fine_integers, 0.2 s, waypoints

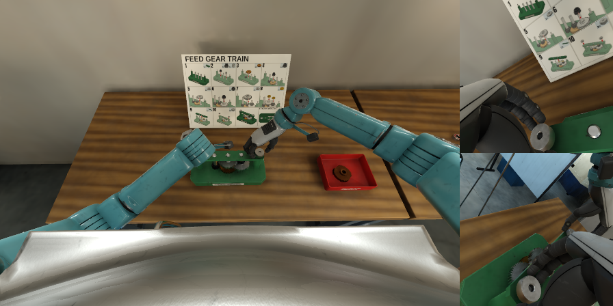R 413 -110 138, 0 0 -100, -23 97 0, 38, tips 15 20 124, 24 72 125, 7 73 125. L 411 109 138, 0 1 -100, -88 -47 0, 38, tips 15 -20 124, 24 -73 125, 6 -73 126. Base. Camera 86 -2 697, 50 -1 -87, -1 -100 0
41262,-11002,13825,-3659,31181,-51,3753,1509,2024,12448,2389,7246,12501,678,7309,12533,41088,10934,13755,-26912,16153,86,3750,1495,-2038,12412,2368,-7279,12537,631,-7296,12580,0,0,0

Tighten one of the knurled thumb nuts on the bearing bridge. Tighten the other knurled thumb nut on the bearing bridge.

41107,-10826,13906,-11018,29454,-26,3779,1508,1973,12449,2389,7251,12498,679,7312,12534,41084,10997,13780,-26907,16170,82,3739,1524,-1993,12408,2360,-7225,12534,630,-7302,12576,-20,-4,2
